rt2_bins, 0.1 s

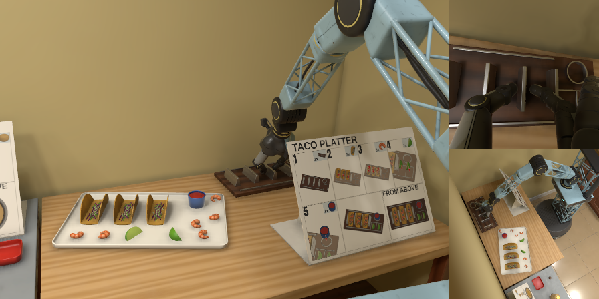R 951 0 909, 47 -5 -88, 16 -98 14, 24, tips 0 -25 176, 30 119 162, 0 22 178, -30 125 157. Camera -207 509 1461, 89 -26 -37, -27 -96 4

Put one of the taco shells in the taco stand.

0 128 128 128 128 128 128 215 128 128 128 128 128 128 128 128 128 128 128 128
